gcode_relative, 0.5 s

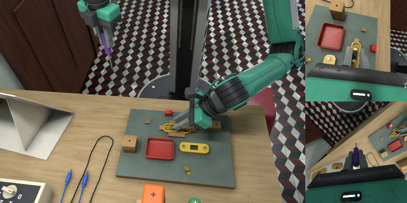R 475 -126 263, -1 0 -100, 25 97 0, 16. L 553 123 55, 14 -64 -75, -98 -21 0, 20. Camera 993 222 700, -59 -24 -77, -33 94 -4

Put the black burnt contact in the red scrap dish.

T1 G91 G1 X0.0 Y0.0 Z0.0 A0.0 B0.0 C0.0 S0.3
T2 G91 G1 X0.4 Y0.4 Z-3.8 A0.1 B-0.4 C0.0 S0.4
